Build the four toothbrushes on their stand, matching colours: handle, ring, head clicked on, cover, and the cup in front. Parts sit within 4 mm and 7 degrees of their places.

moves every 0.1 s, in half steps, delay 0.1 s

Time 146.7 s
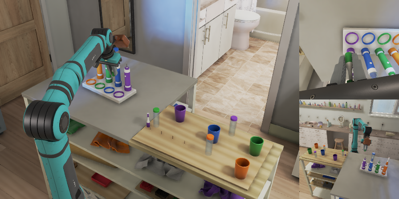C533 R451700611514594531409500541014

R449472640500538500500
R455474643500540500500
R461478643502540499500
R468482642502538499500
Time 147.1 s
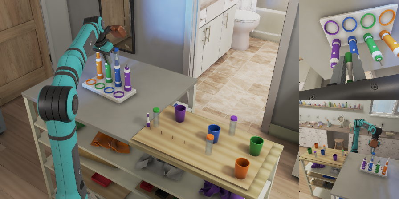C533 R442696637521594526422500562014

R474490634502536499500
R481500609501528502500
R489508579501520502500
R494508542501512502500
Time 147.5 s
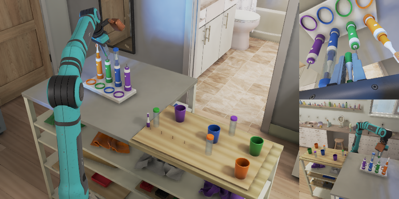C533 R439695655525594523433500574014

hold
hold
R502498499
hold
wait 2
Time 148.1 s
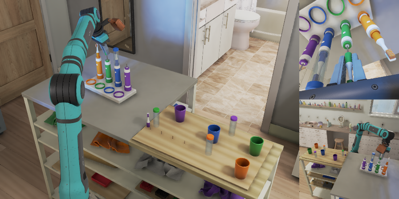C533 R438696659526594522436500576014

hold
R503496495
hold
hold
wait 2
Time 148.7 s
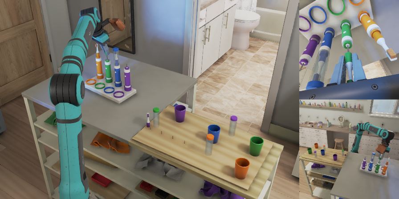C533 R439696658526594522436500576014

R502502499
R502506499
R502514499
R502520499
R502524496
